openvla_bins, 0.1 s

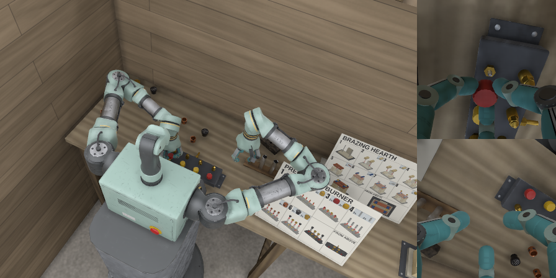R 143 70 1350, -10 58 81, -90 -40 17, 41, tips 0 -29 147, 25 14 147, -25 14 147. L -177 74 1521, -10 58 81, -26 -80 54, 20, tips 0 16 146, 16 -9 146, -17 -9 146. Base. Camera 2232, 10 -58 -81

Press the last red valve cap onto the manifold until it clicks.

128 128 128 128 128 128 74 128 128 128 128 128 128 128 128 128 128 128 128 128 128 128 9 128 128 128 128 128 128 128 128 128 128 128 128
